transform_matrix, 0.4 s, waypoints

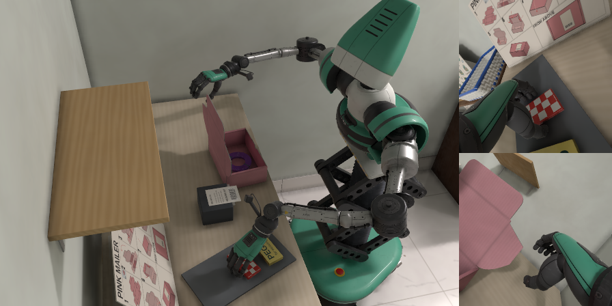R 599 -330 199, 58 27 -77, 69 33 64, 61, tips 14 9 124, 21 85 125, 4 85 125, -13 85 121, -27 87 110. L 594 345 22, 0 0 -100, -91 -41 0, 70, tips 15 -4 124, 21 -89 125, 4 -89 125, -12 -90 121, -27 -90 109. Base. Camera 830 1180 1285, -16 -72 -67, -98 22 0
right matrix: -0.425 0.692 0.584 0.599 0.905 0.331 0.266 -0.330 -0.009 0.641 -0.767 0.199; gripper: 0.061; thumb: 0.014 0.009 0.124; index: 0.021 0.085 0.125; middle: 0.004 0.085 0.125; ring: -0.013 0.085 0.121; little: -0.027 0.087 0.110
left matrix: 0.411 -0.912 0.001 0.594 -0.912 -0.411 0.003 0.345 -0.003 -0.002 -1.000 0.022; gripper: 0.070; thumb: 0.015 -0.004 0.124; index: 0.021 -0.089 0.125; middle: 0.004 -0.089 0.125; ring: -0.012 -0.090 0.121; little: -0.027 -0.090 0.109
base: 0.000 0.000 0.000

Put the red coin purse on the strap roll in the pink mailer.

right matrix: -0.425 0.692 0.584 0.599 0.905 0.332 0.266 -0.330 -0.010 0.642 -0.767 0.199; thumb: 0.015 0.009 0.124; index: 0.021 0.084 0.125; little: -0.028 0.087 0.110
left matrix: 0.412 -0.911 -0.006 0.593 -0.911 -0.412 0.001 0.345 -0.004 0.005 -1.000 0.020; gripper: 0.053; thumb: 0.015 -0.014 0.124; index: 0.021 -0.080 0.125; middle: 0.004 -0.081 0.125; ring: -0.012 -0.081 0.121; little: -0.027 -0.086 0.109
